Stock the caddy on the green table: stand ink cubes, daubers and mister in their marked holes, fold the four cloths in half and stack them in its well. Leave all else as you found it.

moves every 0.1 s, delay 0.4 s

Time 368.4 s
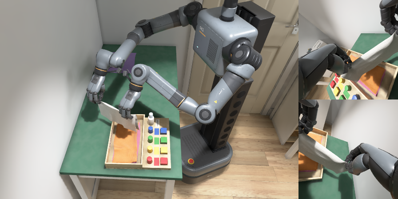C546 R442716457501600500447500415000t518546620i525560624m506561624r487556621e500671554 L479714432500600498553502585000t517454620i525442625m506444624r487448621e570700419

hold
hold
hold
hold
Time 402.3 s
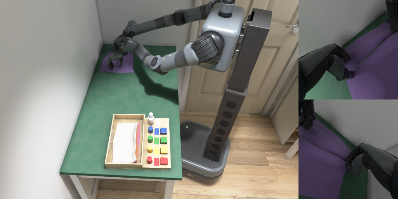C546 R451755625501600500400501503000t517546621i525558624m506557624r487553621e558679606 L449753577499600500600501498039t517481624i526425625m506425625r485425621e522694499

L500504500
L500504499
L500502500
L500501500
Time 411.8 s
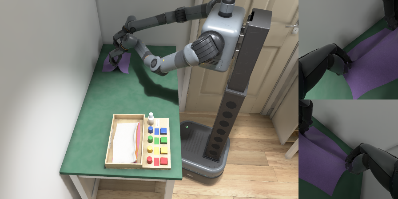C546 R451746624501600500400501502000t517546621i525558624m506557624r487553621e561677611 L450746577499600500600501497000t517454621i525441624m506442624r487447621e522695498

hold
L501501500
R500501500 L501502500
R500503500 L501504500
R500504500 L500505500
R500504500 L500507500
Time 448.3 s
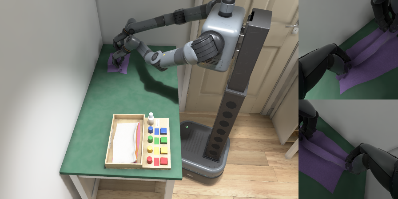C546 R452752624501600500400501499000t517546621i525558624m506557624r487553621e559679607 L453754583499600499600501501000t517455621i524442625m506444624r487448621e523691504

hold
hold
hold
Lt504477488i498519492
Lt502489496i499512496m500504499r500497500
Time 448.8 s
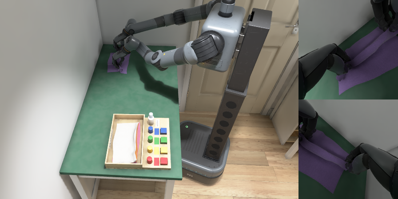C546 R452753624501600500400501499000t517546621i525558624m506557624r487553621e559679607 L453755583500600499600500500000t517455621i524442625m506444624r487448621e523691505

L500499500t500505501i500501499m500498500r499493500
L500498500t500511503i500498500m500496501r499492500
L500498500t500514503i500496500m500494501r499492500
L500498499t500512502i500495501
L500497499t500506500i500496500m500496500r500496500
L500496500i500497500m500497500r500497500
L499493500t500502500i500497500m500497500r500497500
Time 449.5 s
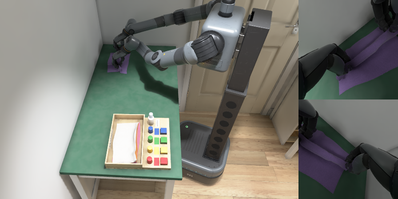C546 R452753624501600500400501499000t517546621i525558624m506557624r487553621e559679607 L453755583500600499600500501004t517462623i525442624m506441624r486441621e523690505

L499487500500501499500t500502500
L497484498500502498500t500501500
R500500499 L493486496500502497500
L488491494500501496500t500499500i500501500m500501500r500501500
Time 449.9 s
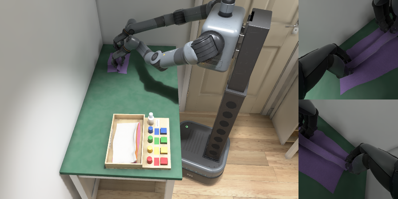C546 R452753624501600500400501499000t517546621i525558624m506557624r487553621e559679607 L453754582500600499600500501017t517470624i525437625m506437625r486437621e522691504

L484498493500501495500
L481503491500501494500t500497499i500502499r500503500
L480504491500501494500t501493498i500505499m500502499r500502500
L483506493500500495500t500498500i500502500r500504500
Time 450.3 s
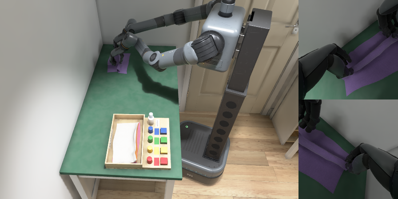C546 R452753624501600500400501499000t517546621i525558624m506557624r487553621e559679607 L451748581503600499600497498020t517472624i525435625m506435625r486435621e520690502

L489509495t501494499i500504499m500502499r500505500
L494510497t501489497i500506498m500504499
L497508498t500502501i500499501m500501501r500498500e502495507
L498505499t500501500i500500501m500499500e500497503
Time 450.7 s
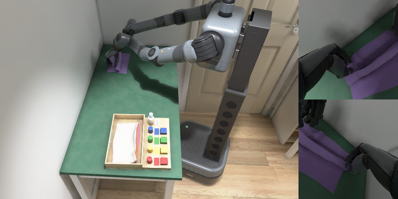C546 R451753624501600500400501499000t517546621i525558624m506557624r487553621e559679607 L443749578512599499599488497013t517467623i525439624m506436624r486437621e518684505

L499502498500500500500t499507502i500496501m500499501r500497500e500499501
hold
hold
L500500500
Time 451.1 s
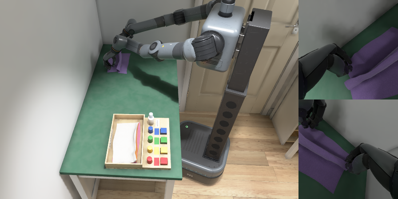C546 R452753624501600500400501499000t517546621i525558624m506557624r487553621e559679607 L441753577513599499599487497007t518463622i525441624m506439624r486440621e519680511

Lt500501500
hold
hold
L501497500
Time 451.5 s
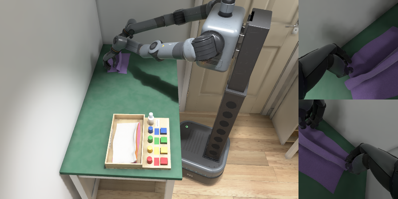C546 R452753624501600500400501499000t517546621i525558624m506557624r487553621e558679607 L440753576513599499599487497013t517467623i525438624m506438625r486438621e520680511

L503493500
L505489500
L507487500t500501500i500499500m500499500r500499500
L514490499
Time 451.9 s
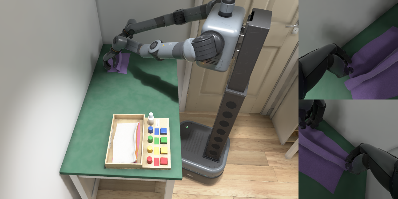C546 R451753624501600500400501499000t517546621i525558624m506557624r487553621e558679607 L440753576513599499599487497014t517468623i525438624m506438625r486438621e520679512

L520494499t500501500i500499500r500499500
L523497499t500501500i500499500m500499500r500499500
L524498499t500501500i500499500m500499500r500499500
L525499499t500501500i500499500r500499500
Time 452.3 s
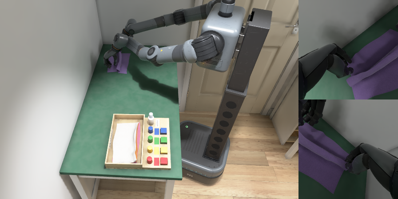C546 R451753624501600500400501499000t517546621i525558624m506557624r487553621e558679607 L443748576513599499599487497014t517469623i525438624m506438625r486437621e517683505

L525500498t500501500i500499500m500499500r500499500
L525500499t500501500i500499500m500499500r500499500e503511487
L524501499t500501500i500499500m500499500r500499500
L520506499
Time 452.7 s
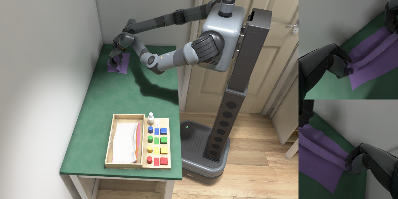C546 R452753624501600500400501499000t517546621i525558624m506557624r487553621e558679607 L453747576513599499599487497017t517470623i525437624m506437625r486436621e517690497

L517513499
L510516500
L504516500
L501513500
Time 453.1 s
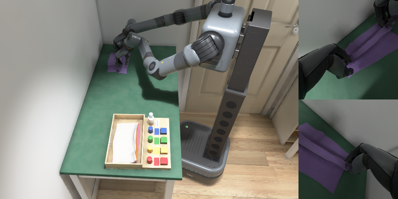C546 R452753624501600500400501499000t517546621i525558624m506557624r487553621e559679607 L463747575512599499599488497019t516471623i525436624m506436625r486435621e519696491

L501509500
L500505500
hold
hold
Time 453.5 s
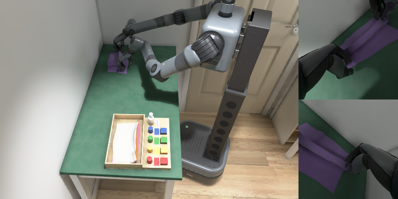C546 R451753624501600500400501499000t517546621i525558624m506557624r487553621e559679607 L467754575513599499599487497019t516471623i525435624m506435625r486435621e521699490

hold
L501501499
hold
L500502500
L500502500
L501502500
